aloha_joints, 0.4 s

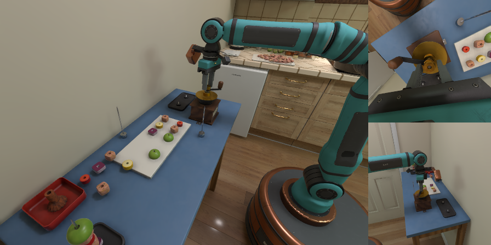R joints 0 4 86 0 90 21, 701 0 168, -1 0 -100, 35 94 -1, 37. Camera 572 711 475, 25 -77 -59, -94 -33 3
[-0.001, 0.076, 1.495, -0.003, 1.575, 0.360, 0.34]

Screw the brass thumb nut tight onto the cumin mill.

[0.000, 0.076, 1.496, 0.000, 1.573, -0.694, 0.34]
